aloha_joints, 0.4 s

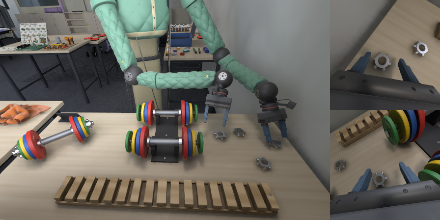R joints 27 -9 -53 77 -29 -97 86, 751 189 892, 56 -41 -72, -61 -79 -3, 74. L joints 18 30 -17 84 23 -54 15, 882 429 849, 64 1 -77, 1 -100 0, 74. Torso joints 911. Base. Camera 1212 -159 1365, -78 19 -59, 26 96 -3
[0.306, 0.521, -0.296, 1.462, 0.405, -0.947, 0.262, 0.67, 0.463, -0.159, -0.918, 1.339, -0.508, -1.694, 1.500, 0.67, 0.911, 0.000, 0.000, 0.000]

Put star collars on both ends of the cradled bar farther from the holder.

[0.308, 0.519, -0.293, 1.453, 0.396, -0.937, 0.265, 0.67, 0.572, -0.194, -1.014, 1.144, -0.322, -1.680, 1.647, 0.67, 0.912, 0.000, 0.000, 0.000]
